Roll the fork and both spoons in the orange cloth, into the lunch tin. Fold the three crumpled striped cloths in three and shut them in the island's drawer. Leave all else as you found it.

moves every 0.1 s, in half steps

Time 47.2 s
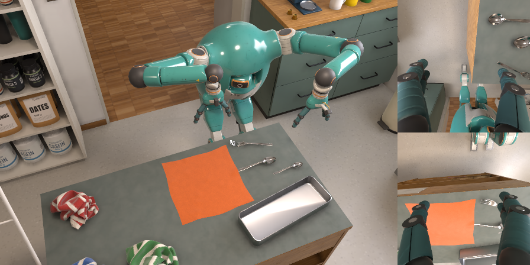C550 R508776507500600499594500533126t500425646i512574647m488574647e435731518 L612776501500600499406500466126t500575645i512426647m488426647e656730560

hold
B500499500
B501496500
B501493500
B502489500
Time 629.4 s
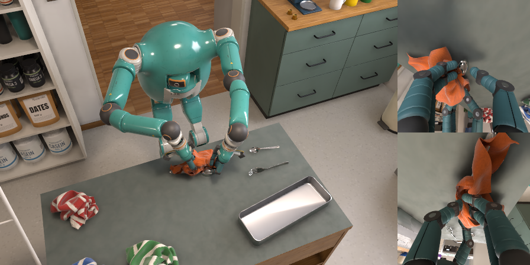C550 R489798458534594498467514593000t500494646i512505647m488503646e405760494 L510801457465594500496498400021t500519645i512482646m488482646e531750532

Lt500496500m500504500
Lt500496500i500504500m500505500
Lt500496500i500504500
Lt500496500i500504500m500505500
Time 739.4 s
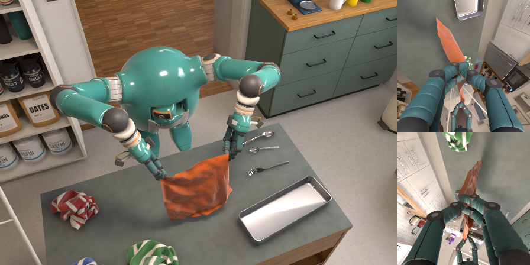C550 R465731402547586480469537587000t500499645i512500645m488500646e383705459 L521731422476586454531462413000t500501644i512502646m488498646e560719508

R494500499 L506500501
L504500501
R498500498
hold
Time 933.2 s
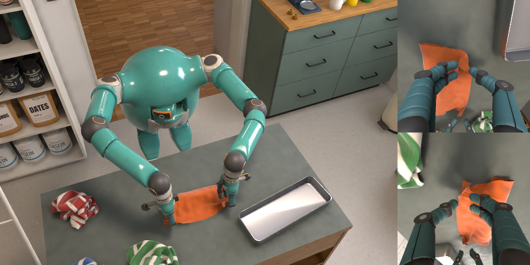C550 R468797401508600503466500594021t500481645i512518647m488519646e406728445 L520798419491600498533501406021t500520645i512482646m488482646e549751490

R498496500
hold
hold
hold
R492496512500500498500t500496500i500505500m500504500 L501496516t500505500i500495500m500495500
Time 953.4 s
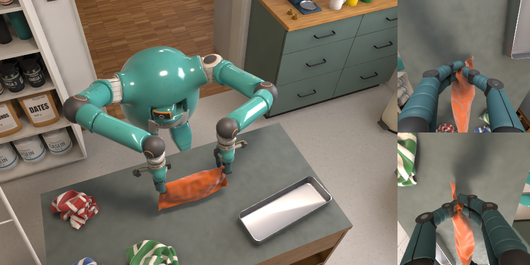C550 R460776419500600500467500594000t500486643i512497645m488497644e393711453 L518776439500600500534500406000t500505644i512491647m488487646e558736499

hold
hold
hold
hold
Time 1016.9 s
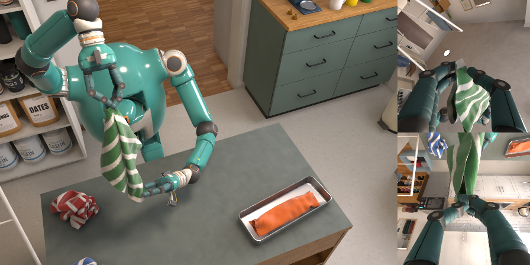C550 R439657406521579442592505539000t500503642i512499645m488509646e373662454 L451745391438454436575441469009t500514645i512488647m488488647e502792499

Lt500496500i500505500m500505500
Lt500496500i500505500m500505500
Lt500496500i500505500m500505500
Lt500496500i500505500m500505500
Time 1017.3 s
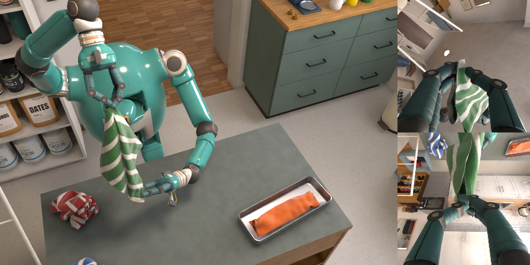C550 R439657406521579442592505539000t500503642i512499645m488509646e373662454 L451744391438454436575441469000t500510645i512493647m488493647e502792499

Lt500496500i500505500m500505500
Lt500495500i500506500m500506500
Lt500494499
Lt500495499
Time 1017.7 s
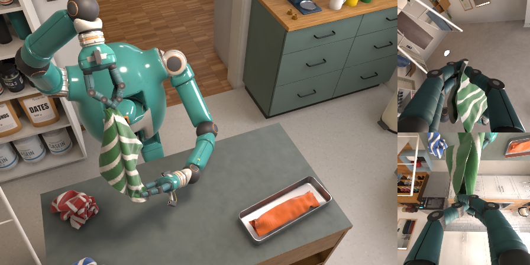C550 R439657406521579442592505539000t500503642i512499645m488509646e373662454 L451744391438454436575441469000t500509647i512496648m488496648e502792499

Lt500488494i500511495m500510495
Lt500478488i500519490m500518490
Lt500471482i500524486m500523486
hold
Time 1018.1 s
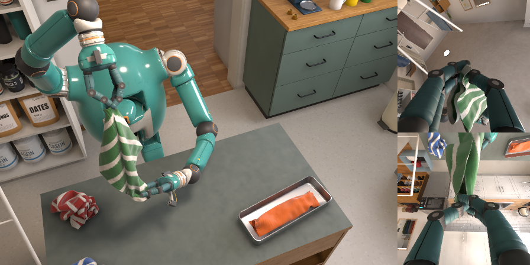C550 R439657406521579442592505539000t500503642i512499645m488509646e373662454 L451745391438454436575441469000t500505645i512497648m488499646e502792499

Lm500521488
Lt500475485
hold
L500498500500500498500
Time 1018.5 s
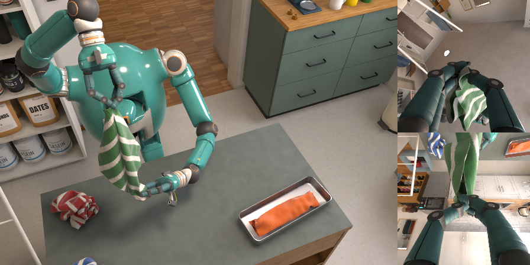C550 R439657406521579442592505539000t500503642i512499645m488509646e373662454 L451744391438454436575441470000t500505645i512497648m488499646e502792499

hold
L500500500
hold
hold
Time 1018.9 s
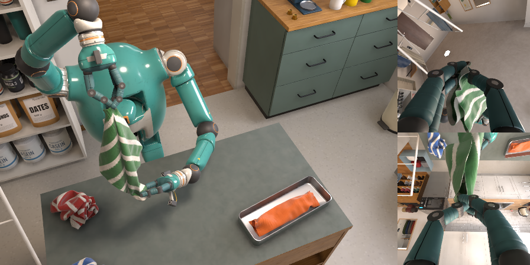C550 R439657406521579442592505539000t500503642i512499645m488509646e373662454 L451744391438455436575441470000t500505645i512497648m488499646e503791499

hold
hold
hold
hold
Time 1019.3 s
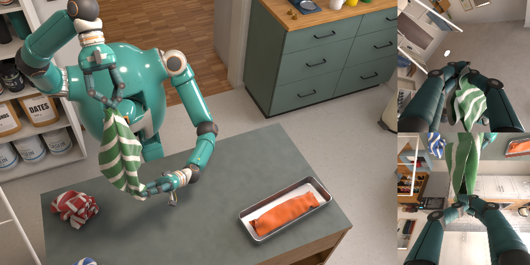C550 R439657406521579442592505539000t500503642i512499645m488509646e373662454 L451744391438455436575441470000t500505645i512497648m488499646e503791499

hold
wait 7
R496500499502494502500 L507494503512508498500
R491502498503488504500 L511486506524516495500
R489502496503486504500 L516480507527518495500
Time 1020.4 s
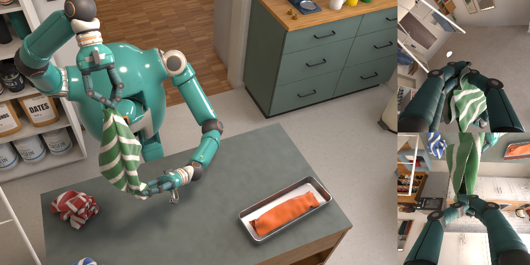C550 R438657406522580444590506543000t500503642i512499645m488509646e372662453 L452743392434461436572443461000t500504645i512497648m488499646e511786499

R489506496503486504500 L516480507527520495500
R487508496504486501500 L516478509527520493500
R485508495504486501500 L516476509527520493500t500476485
R485510495503486504500 L514474509527518495500
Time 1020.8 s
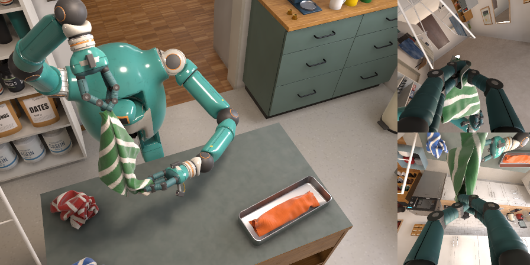C550 R435659405526581448585506553000t500503642i512499645m488509646e368664451 L455738394423477440562450439000t500504645i512497648m488500646e525768497

R485514495503486504500 L514472509527518495500
R485514495503486504500 L514470511527520493500
R482514493503486504500 L516470511527520493500
R482516493505486503500 L516468511527518495500
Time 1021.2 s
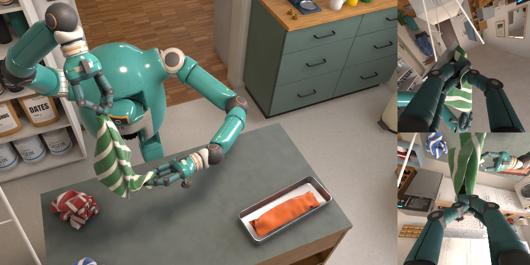C550 R432662403529583453578508562000t500503642i512499645m488508645e363666447 L458732397415492449550462422000t500504645i512497648m488500646e532751496

R482516493505486503500 L516466511527518495500
R482516493502486502500 L514466511527520493500
R480518494502486502500 L515464513525518493500
R478520494502484502500 L515462513520512488500
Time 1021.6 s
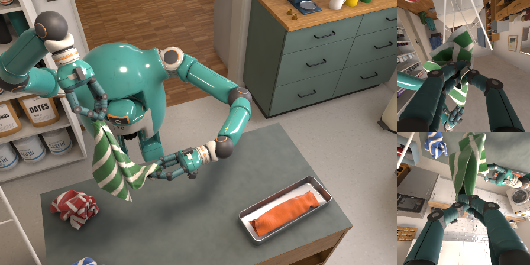C550 R428666402532585458571507570000t500503642i512499645m488508645e358669444 L461725400408505460538477410000t500504645i512497648m488500646e533738494

R476522492502480502500 L515460515515506481500
R472526493502476502500 L516456519509498474500
R468534494502474500500 L517452523506494468500
R464538493502474498500 L517446527504492467500
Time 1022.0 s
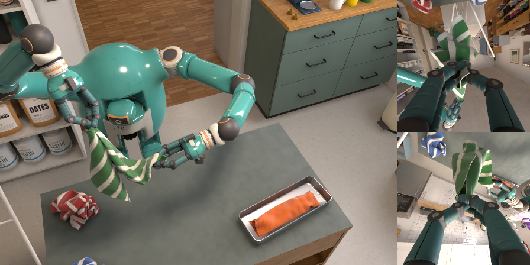C550 R421673400539585466556507582000t500503642i512499645m488508645e346676438 L465715405412527461534478408000t500504644i512497648m488500646e535718498

R460542492502474500500 L517442527504492467500
R462546491502474500500 L517440527504492467500
R464548493502474500500 L515442526502492467500
R466550494502474498500t500516489m500492496 L513444524502492467500
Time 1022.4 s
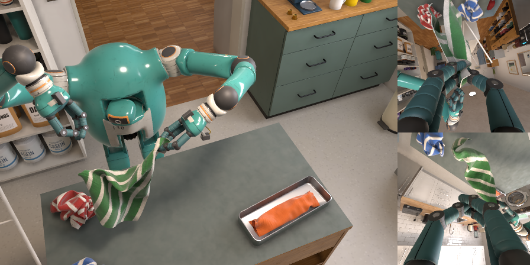C550 R414682399545586474541506591000t500504641i512499645m488500642e337683436 L469704410422546457533472410000t500504644i512497648m488500646e534705501

R471552496500474498500 L508446523504492469500
R479552496500474500500t500507495i500492495m500498500 L506450519504492469500
R485552497502474500500 L503458514502492467500
R493552497503474493500m500498499 L498462511503490471500
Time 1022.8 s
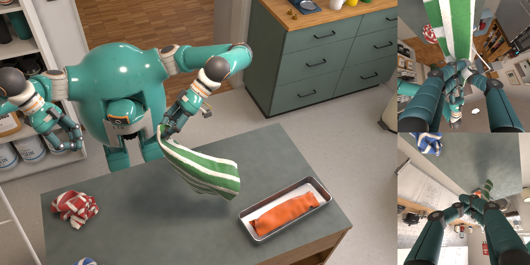C550 R409693398550585484523505597000t500504642i512499645m488501642e328691434 L471694414438564454532466411000t500504644i512497648m488500647e529693502

R495554497501472485500t500509494i500490495m500497498 L496466509503490475500
R495554497501472484500t500505496i500494497m500501500 L495470507501492475500
R498556498501472484500t500500499i500498499m500504502 L495472507502492477500e470456502
R500558500501470482500t500495501i500502501m500509503 L495476507502490477500
